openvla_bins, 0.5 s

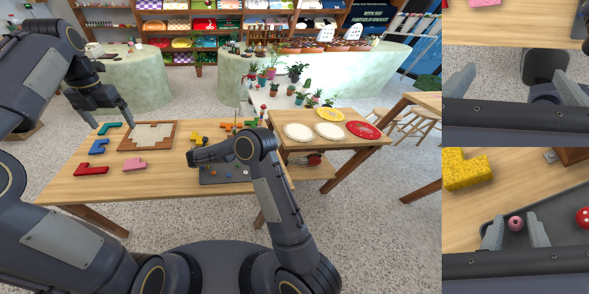R -71 47 846, 18 -1 98, 97 18 -18, 32. L -345 -72 471, 0 69 72, 100 -1 1, 110. Camera 670, 0 -69 -73

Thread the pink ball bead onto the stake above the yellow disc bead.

128 128 128 128 127 127 35 128 128 128 128 128 128 255
